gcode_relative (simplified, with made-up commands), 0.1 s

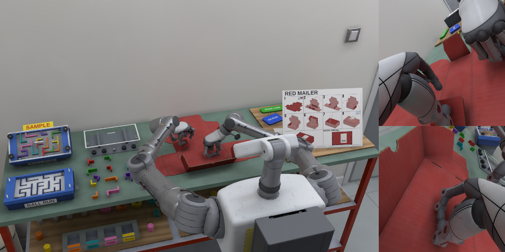R 717 -49 -1, 0 0 -100, 13 99 0, 0, tips 19 45 116, 26 54 115, 7 49 67, -11 46 60. L 829 46 33, 14 -28 -95, -43 85 -31, 17, tips 16 -27 123, 17 -74 124, 7 -46 80, -11 -44 71. Base. Camera -761 495 1274, 79 -23 -57, -27 -96 1

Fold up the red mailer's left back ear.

T1 G91 G1 X0.0 Y-0.5 Z-0.1
T2 G91 G1 X0.3 Y-0.6 Z-0.1 A0.0 B0.0 C0.0 S15.1
